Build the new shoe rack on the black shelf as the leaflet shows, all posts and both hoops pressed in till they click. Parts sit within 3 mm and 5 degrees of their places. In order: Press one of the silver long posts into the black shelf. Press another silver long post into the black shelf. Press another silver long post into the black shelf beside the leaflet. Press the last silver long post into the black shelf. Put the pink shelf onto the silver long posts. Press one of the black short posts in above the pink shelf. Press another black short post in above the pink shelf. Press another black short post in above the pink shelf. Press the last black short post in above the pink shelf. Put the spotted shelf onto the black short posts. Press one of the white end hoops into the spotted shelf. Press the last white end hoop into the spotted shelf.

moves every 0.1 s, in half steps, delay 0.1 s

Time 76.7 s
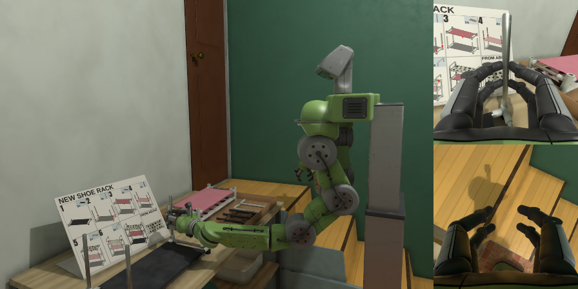C508 R631614722501583556600500498040t518472647i518528647m482528647r482472647e629596617 L451611566435500576576500565004t519510646i518489646m482490646r482510645e567604504

L502490496500500500500
L502496498
hold
hold
L500504498
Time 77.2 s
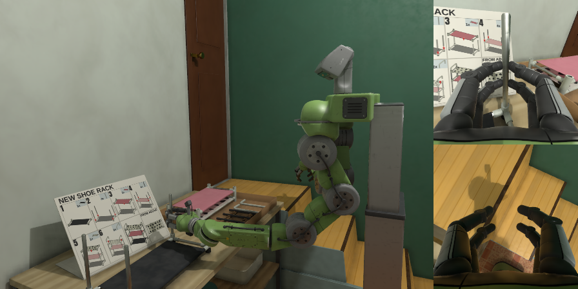C508 R631614722501583556600500498040t518472647i518528647m482528647r482472647e629596617 L451609565435500576576500565004t519509646i518489646m482490646r482510645e568604504

L500510498t500475484i500537475m500537475r500464476
L502510498t500491496i500514494m500514494r500486494
Lt500501500i500500501m500500501r500500501
Lt500501500i500499500m500499500r500501500
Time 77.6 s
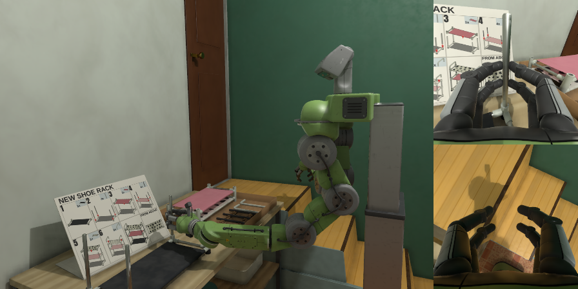C508 R631614722501583556600500498040t518472647i518528647m482528647r482472647e629596617 L451611566435499576576500565006t519511646i518489646m482489646r482511646e567604504

Lt500501500i500499500m500499500r500501500
Lt500501499i500498499m500499499r500501499
Lt500505499i500495499m500495499r500505499
Lt500506500i500494500m500494500r500507500
Lr500506501
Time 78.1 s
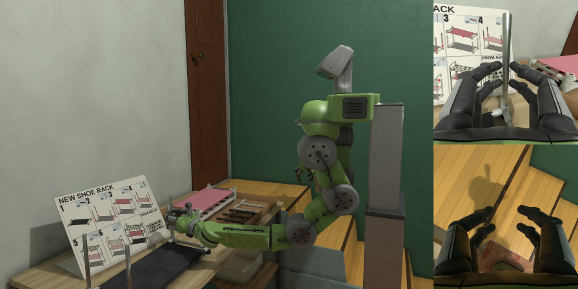C508 R631614722501583556600500498040t518472647i518528647m482528647r482472647e629596617 L451611566435500576576500565015t519515645i518485646m482485646r482515645e567604504

Lr500503501
Li500499500
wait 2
L504498494
L510498488
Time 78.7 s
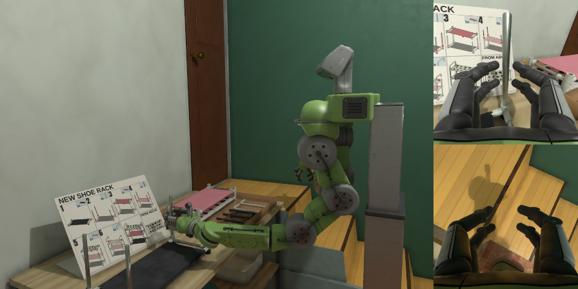C508 R631614722501583556600500498040t518472647i518528647m482528647r482472647e629596617 L451611566435500576576500565022t519519646i518481646m482481647r482519646e568604504

L520498476
L527500468498502502500t500499500i500502500m500503500r500498500
L531498471494508506500t500498500i500505499m500505499r500495499
L530498477492512508500t500486495i500521492m500521491r500479492
